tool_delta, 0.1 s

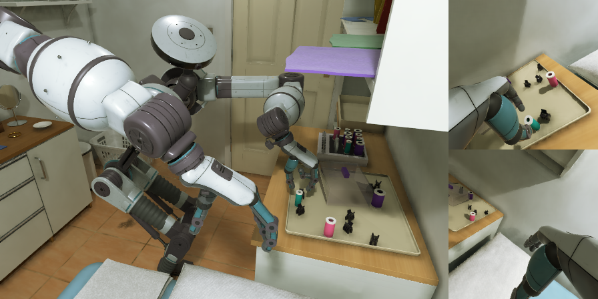R 12 411 455, 0 100 0, 98 0 -20, 119, tips 21 -14 152, 30 130 154, 6 130 155. L 272 607 908, 0 100 0, -97 0 23, 20, tips 21 -29 153, 23 -86 155, 9 -54 92. Base. Camera 701, 0 45 89, 100 0 0

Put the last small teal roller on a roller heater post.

R500500500 L502501510500500500499t500499500i500501500m500500500 B500500500
